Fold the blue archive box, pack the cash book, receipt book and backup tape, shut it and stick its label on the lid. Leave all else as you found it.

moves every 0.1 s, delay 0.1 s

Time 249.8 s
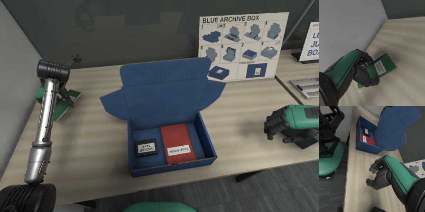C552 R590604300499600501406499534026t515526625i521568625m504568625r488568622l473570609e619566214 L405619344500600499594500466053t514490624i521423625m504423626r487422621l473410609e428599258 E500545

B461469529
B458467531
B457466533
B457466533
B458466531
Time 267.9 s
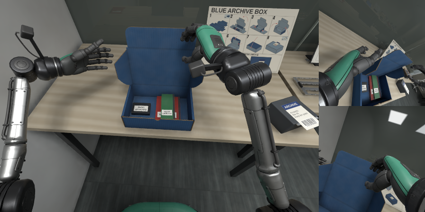C552 R520562355460565565498429570043t516517624i521575626m504575625r488576622l473579609e569603248 L455581359598521497501480402040t572415587i526364604m504357611r484372611l464393599e418595257 E500545

Lt494494496i501497498m501498499l498491492
Lt498504507i501506506m501521515r500508506l499497498
Lt493512515i502515513m501578518r503554518l501517512
Lt483517517i502524517m501605479r506594490l510563513
Lt476516512i502519512m501580443r507585451l516581479
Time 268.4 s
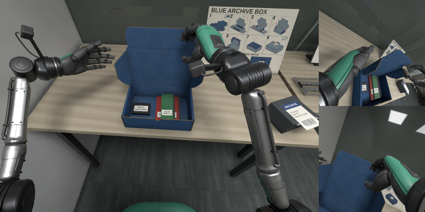C552 R520562355460565565498429570043t516517624i521575626m504575625r488576622l473579609e569603248 L455581359598521497501480402004t555406586i528370610m505404627r485397620l462391597e418595257 E500545

Lt480510505m501531445r503544443l514559456
Lt490506500i500508504m500503474r501508467l508520458
Lt497502499m500499493l503501483
Lt500503501m500500497r500499494l501499495
Rt504503501i501504500m500501501 Lt500503501l501499497
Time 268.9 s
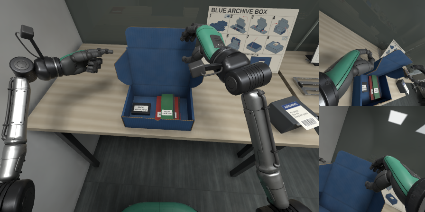C552 R520562355460565565498429570043t516517624i521575626m504575625r488576622l473579609e569603248 L455581359598521497501480402000t533419593i529389621m506460565r490464563l478463558e418595257 E500545

Rt529518498i502522498m500513503r500505501l499500500 Lr500499497
Rt548539486i503545490m500539501r498524500l497508499 Lt500501500l500500498
Rt546557468i504552480m500559489r497544494l493521494
Rt518564457i504540478m500559476r496555480l490535483
Rt489552463i502520485r497542477l491530482
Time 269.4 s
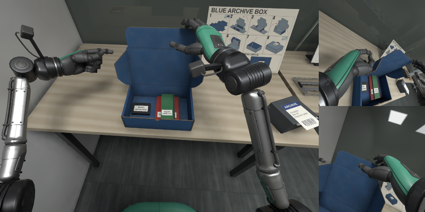C552 R520562355460565565498429570047t570564603i525627612m504626622r485611620l468594606e569603248 L455581359598521497501480402000t533422594i529390621m506460564r490462559l478463554e418595257 E500545

Rt486527480i501508492m501515487l494521483
Rt492507496i501501499m501502497l498509491
Rt498496506i501493506m500477515r500492507l499502498
Rt493488514i502484513m500420516r503445522l502482513
Rt484483516i502479515m501395477r506403497l511437513
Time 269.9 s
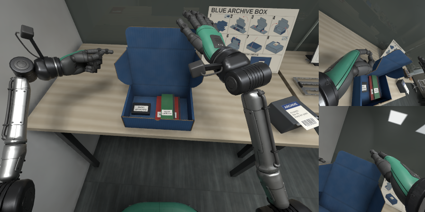C552 R520562355460565565498429570021t558599580i527635606m504635616r483636606l460620588e569603248 L455581359598521497501480402000t533422594i529390621m506460564r490462559l478463554e418595257 E500545

Rt478483511i501479513m501422442r507411454l517419479
Rt483488505r501453441l513442453
Rt491496500i500492504r500491465
Rt496497501m500501493r501500490
Rt499497502r501501494l501501495
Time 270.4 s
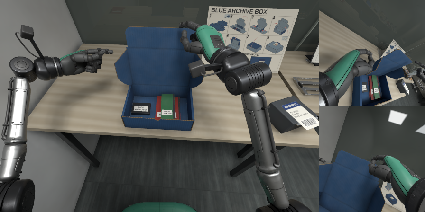C552 R520562355460565565498429570000t534581593i529610621m505540566r489537564l478537557e569603248 L455581359598521497501480402000t533422594i529390621m506460564r490462559l478463554e418595257 E500545

R494499512501500500500t500497501e505496511
R483498533504499501500r500501497e504490528
R480503539505499501500e502489529
R486513526504499500500t499500500
R494519507503499500500
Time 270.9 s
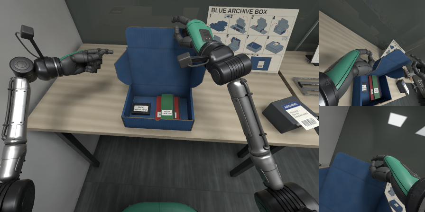C552 R514563366459562567498426567000t533578594i529609622m505540564r490538559l478538555e570600256 L455581359598521497501480402000t533422594i529390621m506460564r490462559l478463554e418595257 E500545

R499520494504499500500
R500517484506499501500
R499513475509499501500
R498513471511498500500i499497501
R498513470511498500500
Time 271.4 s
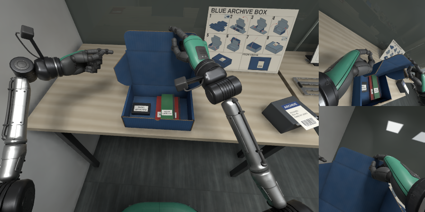C552 R513570360457553573498418558000t532578595i530616619m505541564r490538559l478538555e571603247 L455581359598521497501480402000t533422594i529390621m506460564r490462559l478463554e418595257 E500545

R499514472511497500500
R499516475512498500500i498490504
R499519479512498500500i497488505
R499522483511498500500i497488505
R500526488510498499500i497487505
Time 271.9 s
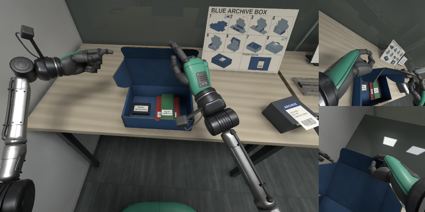C551 R512575347454536581496408538000t532578595i530616618m505541564r490538559l478538555e572605229 L455581359598521497501480402000t533422594i529390621m506460564r490462559l478463554e418595257 E500545

R501529493509499499500i497486506
R501529498505500499500
R501526505
R501523509494501500500i498492503
R501522512485502501500
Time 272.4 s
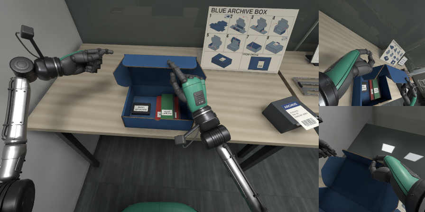C552 R512586345453527584495404528000t532578595i529609622m505541564r490538559l478538555e571605222 L455581359598521497501480402000t533422594i529390621m506460564r490462559l478463554e418595257 E500545

R501521514479503500500
R501518518478503500500
R502513517483502499500i498492502
hold
R501505504496501499500
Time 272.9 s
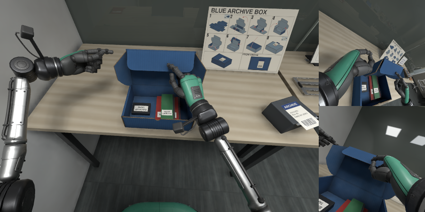C552 R513594352456549575497416554000t532578595i529608622m505541564r490538559l478538555e570606227 L455581359598521497501480402000t533422594i529390621m506460564r490462559l478463554e418595257 E500545

hold
Ri498495502
hold
Ri499496501
Ri499496501
Ri499497501
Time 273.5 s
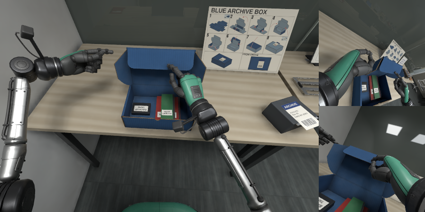C552 R513595352456550574497416555000t532578595i528608622m505541564r490538559l478538555e570606228 L455581359598521497501480402000t533422594i529390621m506460564r490462559l478463554e418595257 E500545

hold
R500499493i499497501
R500496481i499497501
R504494466
R512493454
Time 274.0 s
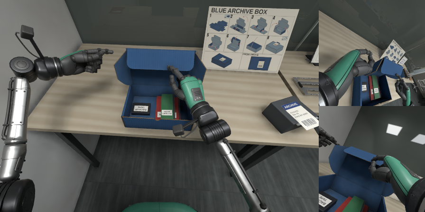C552 R513594347456551574497417555000t532578595i528609622m505541564r490538559l478538555e570605224 L455581359598521497501480402000t533422594i529390621m506460564r490462559l478463554e418595257 E500545

R516497457495502506500i499498501 L501503499502500500500
R516504472487505515500i500501500 L502508498505500500500
R515510486480507523500i501503499e482496474 L502514497507500500500
R515512492478508525500i501503499e479497480 L502515498508500499500
R515511492478509526500i501502499e478497483 L502513498507500499500
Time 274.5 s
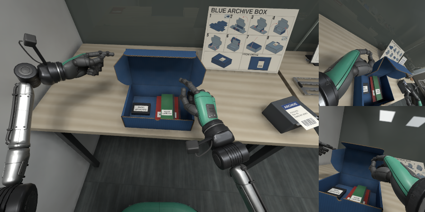C552 R520595332449554567518430570000t532578595i528608622m505541564r490538559l478538555e568602205 L456585358598521498501487401000t533422594i529390621m506460564r490462559l478463554e419597255 E500545

R516510493478509526500e482497487
R521505498478508525500e497500499
R529495507478508525500e517503515
R535486518479506524500e535506533
R538479527481501523500e541505546
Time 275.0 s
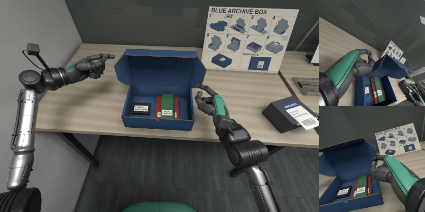C552 R530597331434551555551476583000t532578595i529610621m505541564r490538559l478538555e565602202 L456587357598520500501492400000t533422594i529390621m506460564r490462559l478463554e422598253 E500545

R533479531487492520500e544500551
R525482533494483518500e549491550
R519487534498477518500e540488550
R518487536500474519500e525489555
R515488532502477517500e510491551
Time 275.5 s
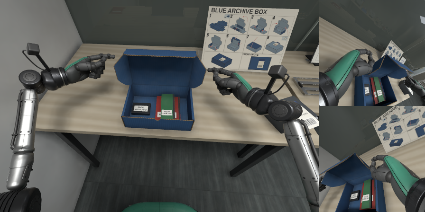C552 R543588346409532528531506595000t532578595i529610621m505541564r490538559l478538555e587600226 L456587357598520499501492400000t533422594i529390621m506460564r490462559l478463554e421598253 E500545

R508492519503486510500e504495531
hold
hold
hold
hold
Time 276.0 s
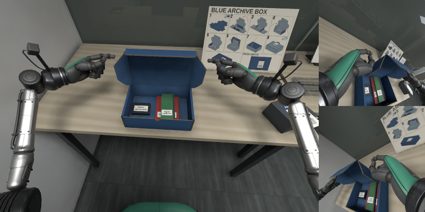C552 R545585352403520512514506599000t532578595i529610621m505541564r490538559l478538555e590598240 L456587357598520499501492400000t533422594i529390621m506460564r490462559l478463554e422598253 E500545

hold
hold
R499500500
hold
hold
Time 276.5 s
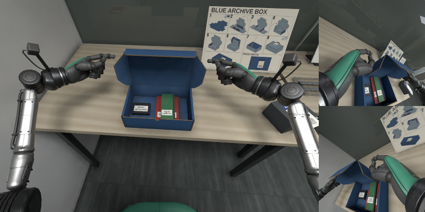C552 R545585352403521512514506599000t532578595i529610621m505541564r490538559l478538555e589598240 L456587357598520499501492400000t533422594i529390621m506460564r490462559l478463554e422598253 E500545

hold
R487499502498500500500 L513499500498500500500
R474499503497500500500 L526499499497500500500
R468499501 L531500497
R472501498 L527501495
R476502495502500500500 L522502491502500500500
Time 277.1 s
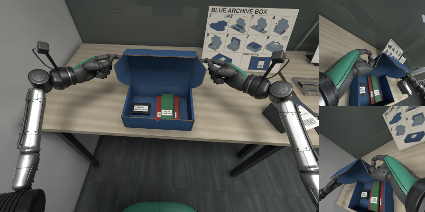C552 R537585352403521512514509599000t532578595i529610621m505541564r490538559l478538555e588598241 L464587357598520499501489401000t533422594i529390621m506460564r490462559l478463554e424599252 E500545

R479504491504500500500 L519504488505500500500
R483506488507500500500 L515506485507500500500
R485508485509500499500 L512508483509500499500i500502501
R489510483510500499500t501500500 L508509482510500499500e504506477
R492511483510500499500 L505511483511500499500e498504477
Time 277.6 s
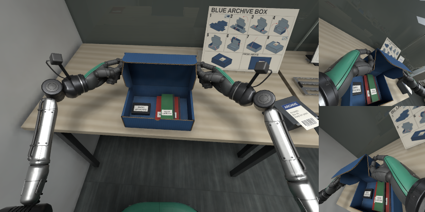C552 R527587348403520514514500599000t532578594i529611621m505541564r490538559l478538555e583601236 L473590351598520501502498400000t533422594i529388620m506460564r490462559l478463554e429603245 E500545

R494513484510499500500i499497501 L503512484510500500500i499504501e498503480
R495514485510499499500i499496502 L502514485509501500500i499504502e503503482
R497515486509499499500 L502515487509501499500i499505502e502502484
R498516487509499499500t500499502i498494502 L501516488509501499500t500501502e498501486
R498517488509499499500i498493503 L500517488509501500500i498506502e500501487
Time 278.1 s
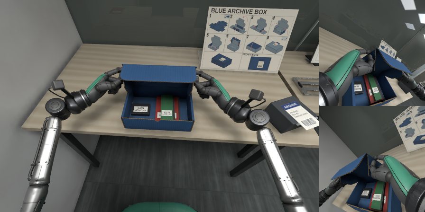C552 R526593341403518518515483597000t533579593i530614620m505541564r490538559l478538555e578603226 L473595344598519505503515401000t533421593i530388621m506460564r490462559l478463554e429605235 E500545

R498518489509499499500i497493503 L500517489509501500500e500501489
R498518489509499499500i497494503e488502490 L500517490509501500500e499500490
R499518489508499499500t499498503i497493503e495501491 L499517490509501500500t500501503e501501492
R499519490508499499500e499499493 L499517491508501500500t500502503e501500493
R499518491507499499500i497494502e499499495 L499516492507501499500i498502501e499500495
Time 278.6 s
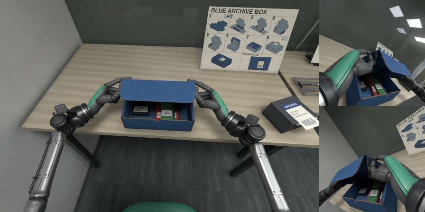C552 R526600336404516521515466593000t533579594i530611621m505541564r490538559l478538555e572605220 L473603338598517508502531405000t533421594i529392622m506460564r490462559l478463554e429605229 E500545

R499513494504499500500e500499498 L500511495505501500500i498501501e497499497
R499507498501499500500i496495501e501500499
R499503500t501499502 Li499500500
hold
hold
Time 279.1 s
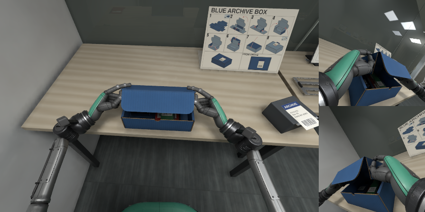C552 R526605333404515522515459590000t532578594i529608621m505541564r490538559l478538555e571604218 L472607336598516509502538408000t532422595i528392622m506460564r490462559l478463554e429605228 E500545

Ri497496502 L489497500i500499500
L476494501499500501500
L467491505497501504500
Rt501499502i497497501 L468489509493504508500t500499499i501500499
L477487513487508516500
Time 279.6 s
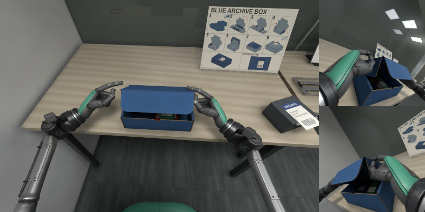C552 R526605333404515522514459590000t532578595i528608622m505541564r490538559l478538555e571604218 L463605337598519507500536407000t533423596i528391622m506460564r490462559l478463554e424604228 E500545

L487486515482512523500
Ri498498501 L494485516479514527500
Rt500499501i498499501 L494486517477514528500t500500499i500499500
Rt500499500 L494487517477513529500
Ri499498501 L495488516478513528500
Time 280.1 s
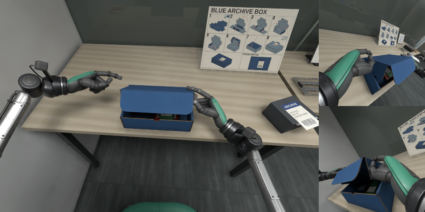C552 R526605333404515522514460590000t533578595i527609622m505541564r490538559l478538555e571604218 L457599343581553474471497404000t532422595i529390621m506460564r490462559l478463554e401589247 E500545

Ri499498500 L504491513481511525500
Ri500498500 L516493509485509520500
L534499501491506513500
L546503495496503506500
L539509490499501502500
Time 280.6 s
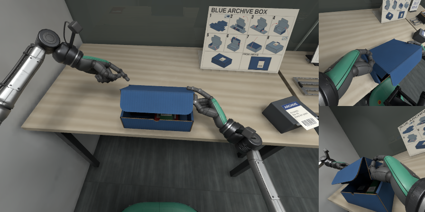C552 R526605333404515522514460591000t533578595i528609621m505541564r490538559l478538555e571604218 L464597346554566447463461415000t532422594i529390621m506460564r490462559l478463554e403575272 E500545

R502500500t499500500 L523510489
R512497499i500499501 L508508493500500500500
R524493498500500499500 L502503497
R532491494502502495500
R533491488505505489500i500501500
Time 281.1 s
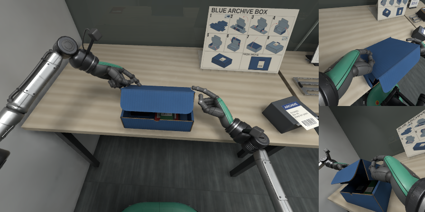C552 R532604332404516522514460591000t532578595i528608622m505541564r490538559l478538555e574604218 L472600343553566447463461416000t532422594i529389621m506460564r490462559l478463554e406578272 E500545

R526494477509510481500i501502499 Li500501501
R518496468512514474500
R512497462514516470500 Li499501501
R511497461515517469500e484476441 Li499501500
R510498462515516470500e485470443 Li499500500
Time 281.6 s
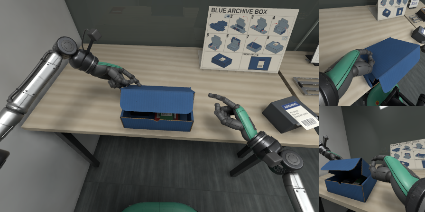C552 R544602320424545546511439579000t532578595i529610621m505541564r490538559l478538555e575598199 L472600343553566447463461415000t532422594i529389621m506460564r490462559l478463554e406578272 E500545

R506500465514515471500e481468449 Li499501500
R492501472511513476500e474473461 Li499502501
R476501481508509482500e472481473
R457501493505505490500e491492490 Li499503501
R444502501e503502503
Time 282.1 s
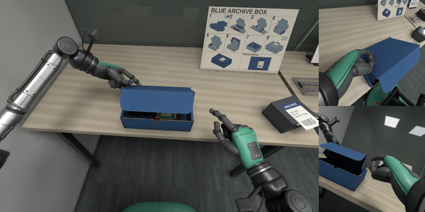C552 R542603307460559570498423564000t532578595i529610621m505541564r490538559l478538555e565584176 L472600343553566447463461415000t532422594i529389621m506460564r490462559l478463554e406578272 E500545

R436503504e501511511
R433502505e505518520
R432502505e520525533
R435503505e518527539 Li499503501
R444507506e506525539
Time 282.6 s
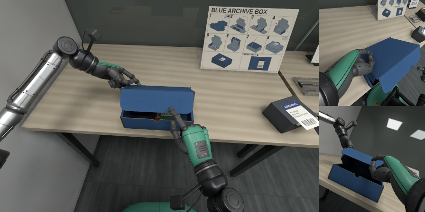C552 R509604309461559571499423563000t532578595i529610621m505541564r490538559l478538555e567590183 L472600343553566447463461415000t532422594i529390621m506460564r490462559l478463554e406578272 E500545

R454510508500499500500e497521536
R473513509e497515527 L500501499
R490515511e498509517 L500502498
R500513511e499506512
R501510512e499505511
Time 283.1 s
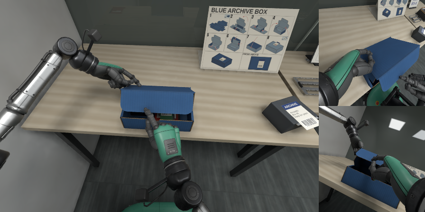C552 R494610313461559571498423563000t532578595i529610621m505541564r490538559l478538555e567599198 L472601343553566447463461415000t532422594i529390621m506460564r490462559l478463554e406578271 E500545

R501508512 Li498503501
R501506512
R501505512i499499500e500504511
R501505511e502504513
R501505511e502503512
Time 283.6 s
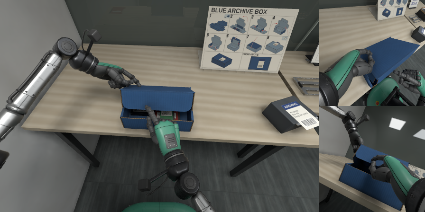C552 R494613319460558571498422563000t532578595i530609621m505541564r490538559l478538555e567601203 L472601343553566447463461415000t532422594i529390621m506460564r490462559l478463554e406578271 E500545

R501505509i498500500e499503508
R501505508e498502506 L500502498i498504502
R501507506i498499501 L500503497
R501509503 L500504497
R501512499 L500506496
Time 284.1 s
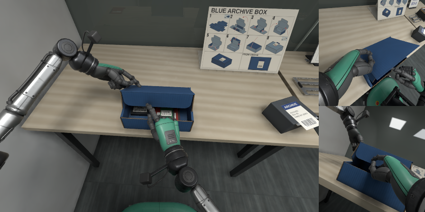C552 R494616323460558571498422563000t532578595i530610621m505541564r490538559l478538555e568603208 L472601342553566447463461415000t532422594i529389621m506460564r490462559l478463554e406578271 E500545

R500514496 L500507496
R500515494i498500500 L500508495
R500514493 L501508496
R500512493i498501500 L501507496
R500511493 L501507496
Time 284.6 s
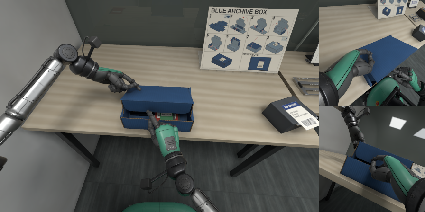C552 R494622320461558571498422563000t532578595i529608622m505541564r490538559l478538555e571603209 L472604341553566447464462415000t532422594i529390622m506460564r490462559l478463554e405579269 E500545

R500510494 L500507496i497504501
R500507496i499502499 L501506497
L501504498i497505501
hold
Ri499504498
Ri500504498 Li497506502
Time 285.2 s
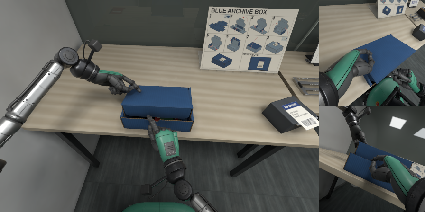C552 R494626318460559571498422563000t532578595i528608622m505541564r490538559l478538555e573602210 L472606340554566448464462415000t532422594i529389621m506460564r490462559l478463554e405580268 E500545

R502498493
R506496481 Li497507502
R517492475 L500505497i497507503
R532487478 L499509494
R546481484500501500500i501499501 L498513493
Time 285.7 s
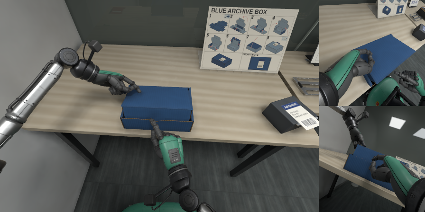C552 R499623311461559571498423563000t532578595i528612620m505541564r490538559l478538555e577600205 L472606339554566448463462415000t532422594i529390621m506460564r490462559l478463554e405580267 E500545

R556478489i501498501 L499515494
R560476491 L499515496i497504501
R562475493 L500513498i497503501
R548480494 L500510499
R524489497 Li497501501
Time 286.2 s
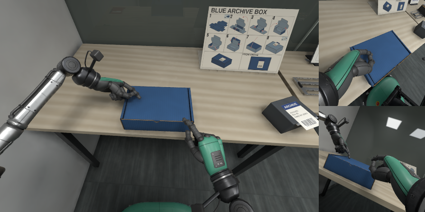C552 R527612306461559571498423563000t532578595i529610621m505541564r490538559l478538555e601583199 L472612338553566447463462415000t532422594i529394623m506460564r490462559l478463554e404582265 E500545

R507497500 L500506498498501501500i497499500
Li496499500
hold
L501505499i495499500
Li495498499
hold
Li495497499
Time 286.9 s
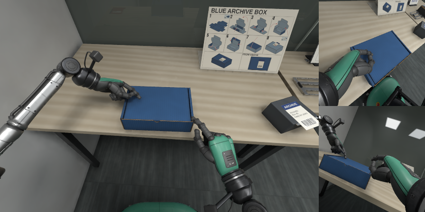C551 R530610305461559571498422563000t532578595i529610621m505541564r490538559l478538555e607577199 L471612338554566448463463415000t532422594i530394623m506460564r490462559l478463554e404582265 E500545

Rt500499502m500500501 Li495496499
Rt499485515i498499501m500498512r500498504l500499501 Li494495498
Rt494456530i495498502m500510540r500496524l502496513
Rt489430528i493494503m499541556r497525557l499506540 Li494494498
Rt487433514i494496502m499564545r497560557l495540552 Li494495498
Rt488452500i497498501m499554520r497570533l492568532 Li495494498
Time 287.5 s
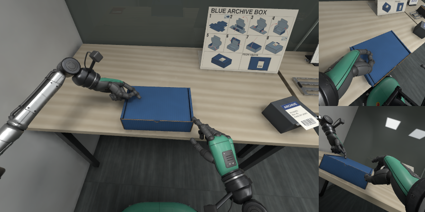C551 R530610305461559571498422563045t525524627i523606624m505562616r489544604l478535584e607577199 L472612338554566448462463415000t532422594i529393622m506460564r490462559l478463554e404582265 E500545

Rt492475495m499527503r500546506l496554509
Rm500510499r500519498l499526495 Li494494498
Rr500506499l500509496
Rl499507496
Rt500499500 Li495493498
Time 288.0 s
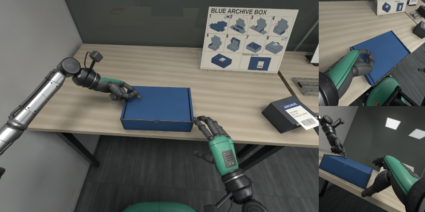C551 R530610305461559571498422563096t515489623i521606624m504605625r487606622l473601604e607577199 L472612338554566448462463415000t532422594i529392622m506460564r490462559l478463554e404582265 E500545

Rm500501500l500502499
Rt500504501i500497501m500498500r500499500 Li495492497
R520501501500500499500t500513501i500489501m500493500r500494500l500496503 L500498499i495491497
R546502501502501497500t500513501i500485501m500488500r500489500l500492504e537459516 L500489498497499502500
R565502501503501496500t500513500i500488500m500488500r500489500l500493504e545442525 L500479499i495493497
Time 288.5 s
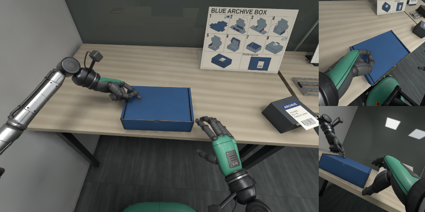C551 R536610305462559571498422563087t515497624i521597626m504601625r487602622l472602604e609575199 L472611337553566447462462415000t532422594i527387621m506460564r490462559l478463554e404582265 E500545

R570502501504501497500t500512500i500489500m500488500r500489500l500494503e538439526 L501473499499499501500i501498499
R569501500504500497500t500513500i500488500m500488500r500489500l500494503e525446520 L500480498i505503501
R567499500504500497500t500513500i500488500m500488500r500489500l501491503e507466493 L500490498i505505502
R567500500504501497500t500512500i500488500m500488500r500489500l501489502e488493462
R571501499504502496500i500495500m500489500r500488500l500488501e480507455 Li501504501
